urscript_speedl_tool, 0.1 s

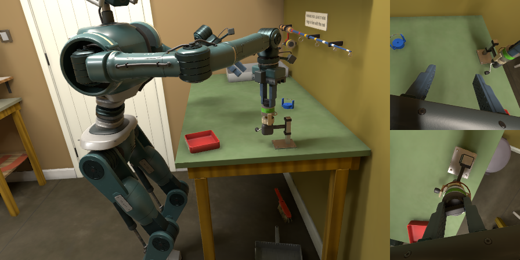R 216 333 925, 0 100 1, 49 1 -87, 29. L 156 268 1140, 65 70 -29, -41 0 -91, 64. Base. Camera 503, -4 41 91, 99 10 0

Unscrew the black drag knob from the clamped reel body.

speedl(in_tool([0.000, 0.000, 0.000, 0.00, 0.01, 1.22]), a=5) # right
rq_move(152) # right
speedl(in_tool([0.000, 0.000, 0.000, 0.00, 0.00, 0.00]), a=5) # left
rq_move(107) # left
set_base([0.000, 0.000, 0.00])
